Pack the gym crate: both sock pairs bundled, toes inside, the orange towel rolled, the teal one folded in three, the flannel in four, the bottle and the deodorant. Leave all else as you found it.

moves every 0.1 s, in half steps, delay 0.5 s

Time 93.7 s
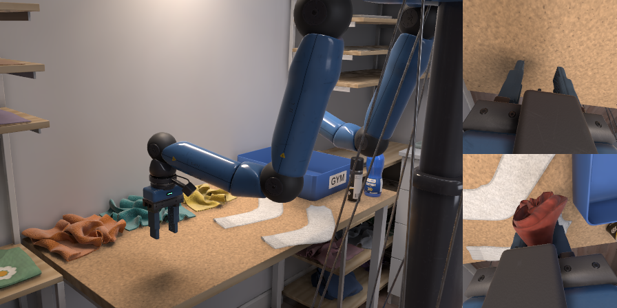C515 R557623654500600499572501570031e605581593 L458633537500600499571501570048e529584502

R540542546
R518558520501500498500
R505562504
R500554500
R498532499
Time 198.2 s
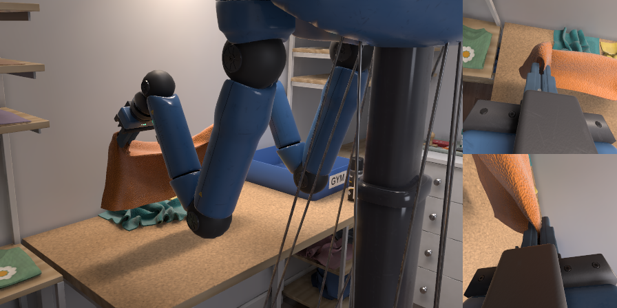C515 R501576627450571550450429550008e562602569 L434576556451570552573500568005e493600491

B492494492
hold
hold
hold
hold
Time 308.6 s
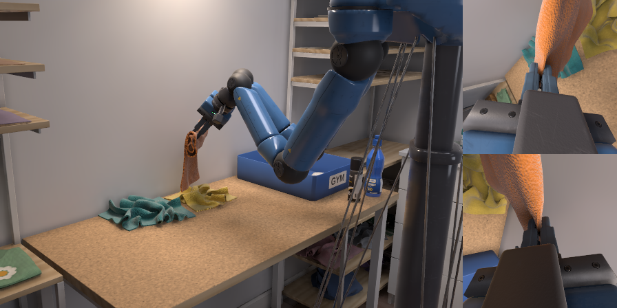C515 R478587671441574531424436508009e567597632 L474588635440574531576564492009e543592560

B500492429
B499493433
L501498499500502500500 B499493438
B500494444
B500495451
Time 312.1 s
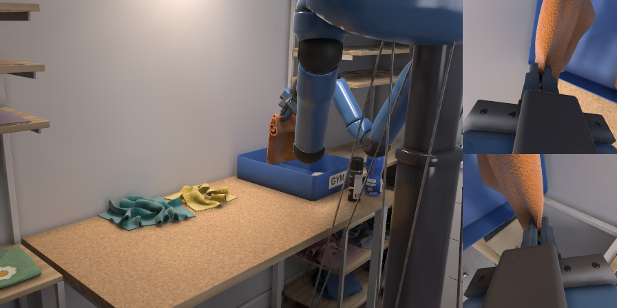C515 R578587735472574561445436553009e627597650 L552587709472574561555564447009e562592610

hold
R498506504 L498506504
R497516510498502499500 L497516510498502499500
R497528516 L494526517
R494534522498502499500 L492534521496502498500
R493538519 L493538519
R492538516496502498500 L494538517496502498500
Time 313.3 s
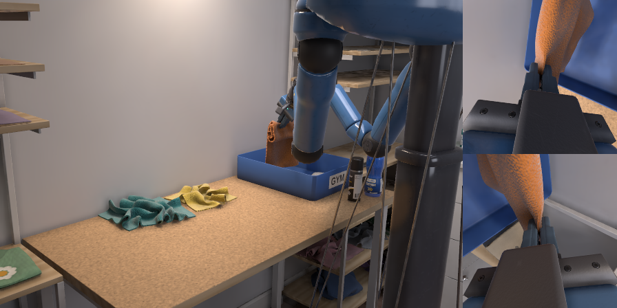C515 R576596740474576560445437555009e627597650 L550596714474576560556563445008e561592610

R490536511 L488536512
R484532514 L484532514499500497500
R480532517499502497500 L480530517499500497500
R479528521 L479528521
R475526524498500499500 L477528524498500499500
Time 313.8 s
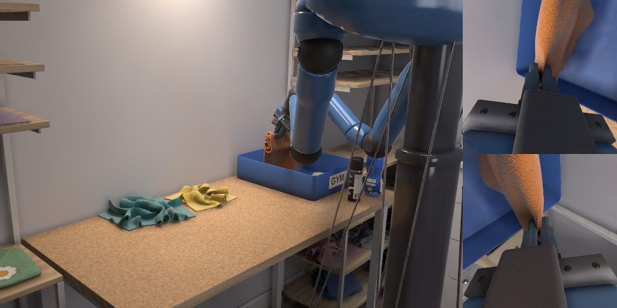C515 R574608743476578558443440556009e627598649 L548608716475578558557560444008e559593609

R474528525 L475528524498500499500
R474526525 L474526525
R475526524 L475526524
R475524524 L475524524
R478524523 L476524522
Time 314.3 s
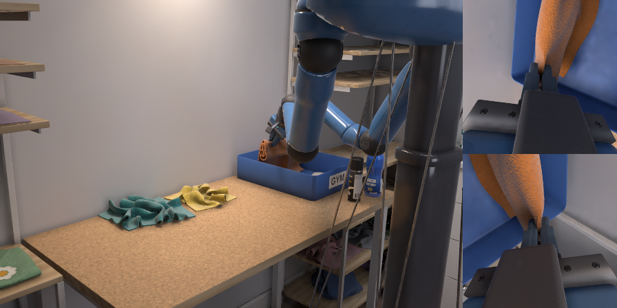C515 R569617748477579557442442557009e625596651 L543617722477579557558558443008e557592611

R477524524 L476524522
R475524524 L475524524
R475524524 L475526524498500499500
R478526523 L477526524
R479526521 L479526521
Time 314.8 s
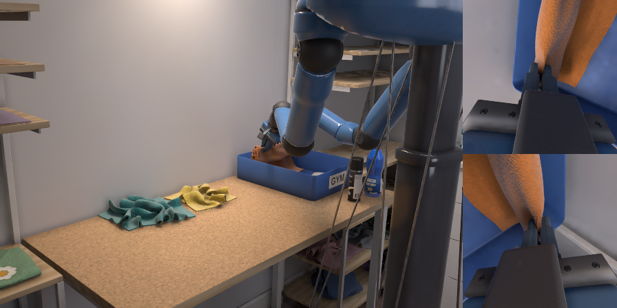C515 R561624755477579557442442557009e621592656 L536624728477579557558558443008e554588616

R483522516 L481522515
R488514512 L488514510
R494506504 L496506505
hold
R501500498498500499500
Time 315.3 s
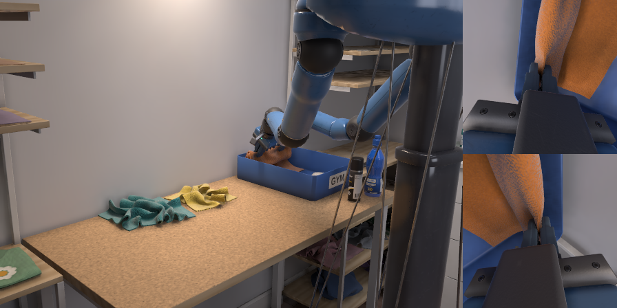C515 R555632761477579557442442557009e616587662 L529632735477579556558558442008e551583622

hold
hold
L500500500
hold
hold
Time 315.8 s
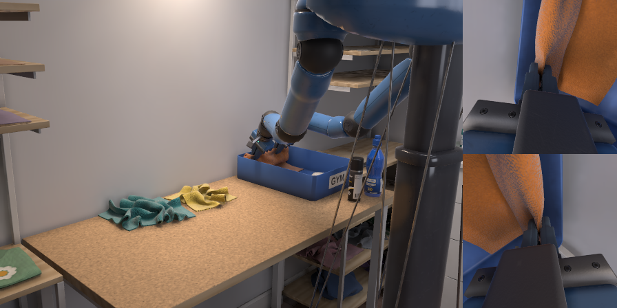C515 R553634763477579557442442557009e613583665 L527634737477579556558558443008e549579625

R500502500 L498504499
R497506501 L497508501
R496508503501502498500 L497510501499502497500
R499510502 L500510500
R501510498 L501510498
R504510495498500499500 L502510496
R504508495 L504508495
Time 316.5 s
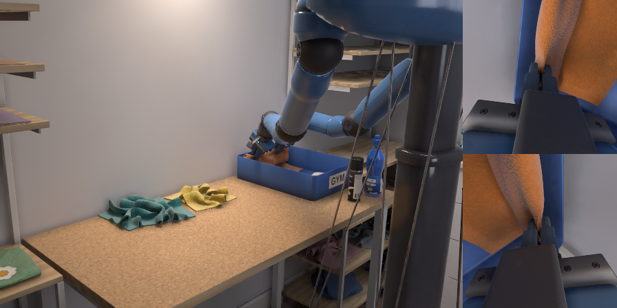C515 R552635763477579556442442558009e613583666 L527635737477579556558558443008e549579625

R505506494 L505506494
R508504493 L506504492
R508504493 L508504493
R508504493 L508504493
R509506491 L508504493
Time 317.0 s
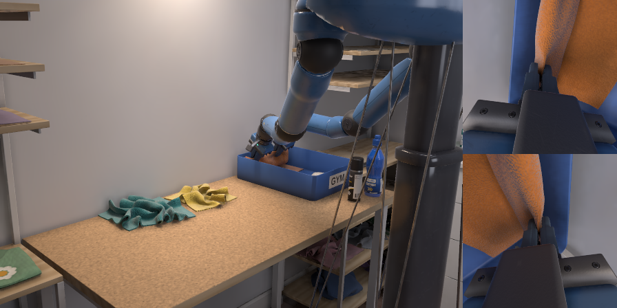C515 R552638763478580556442443558009e612582666 L526638737478580556558557442008e549579626

R508504493 L509504491
R508504493 L509504491
R508504493 L508504493
R508504493 L506504492
R506504492 L506504492
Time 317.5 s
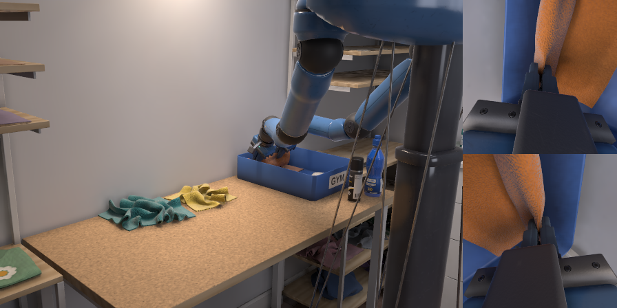C515 R554639762478580556442443558009e614584664 L528640735478580556558557442008e550581624

R506506492 L508506493498500499500
R508504493 L508504493
R508504493 L506504492
R508504493 L506504492498500499500
R508504493 L508504493
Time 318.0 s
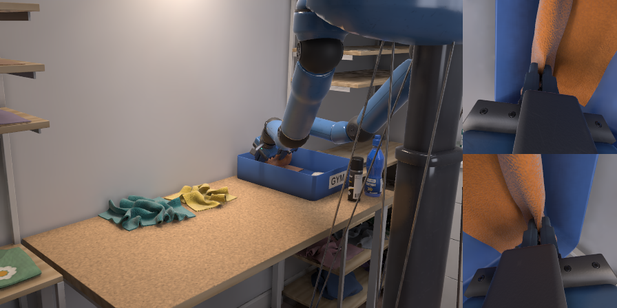C515 R556641760478580556442443558009e616587662 L530641733478580556558557442008e551583622

R508504493 L508504493
R508506493 L508506493498500499500
R508504493 L508506493
R508504493 L509506491
R508506493 L509504491
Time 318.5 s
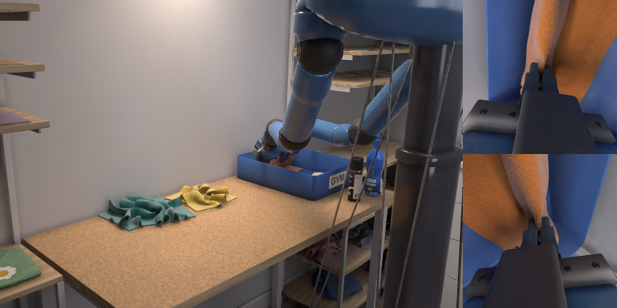C515 R558642758478580556442443558009e618589660 L532642732478580556559556442008e552585620

R508506493 L506504492497498501500
R508504493 L505504494
R508504493 L507506495498500499500
R506506492 L508506493
R506508492 L506506492496500498500
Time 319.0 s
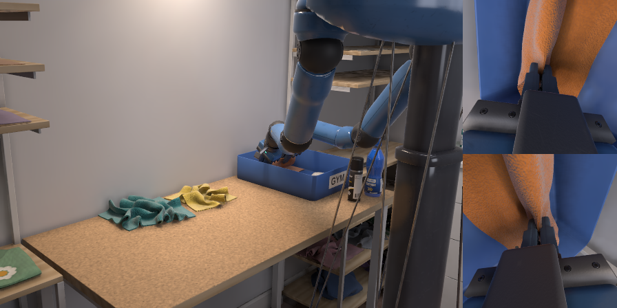C515 R560644756478580556442443558009e619591658 L534644729478581555559556442008e553586618

R508506493 L506506492
R507506495 L508506493
R507508495 L508508493498500499500
R508508493 L508508493496500498500
R508508493 L508508493
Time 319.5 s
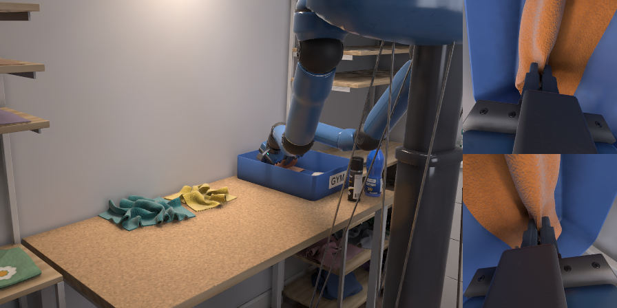C515 R562645754478580556442443558009e621593656 L536645728478581554559555441008e554587617

R508508493 L506508492
R505508494 L505508494496500498500
R505508494 L505508494
R504506495 L504506495
hold
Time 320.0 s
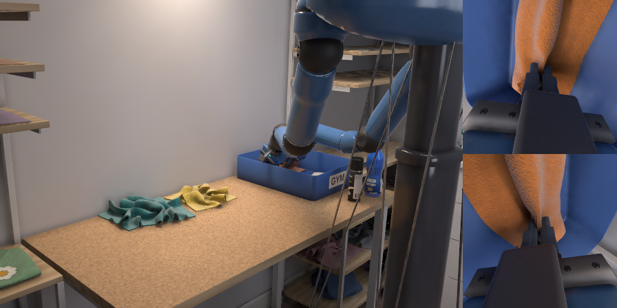C515 R564647752478579557442443558009e623594654 L538647726478582552560554441009e554588616

hold
hold
hold
hold
hold
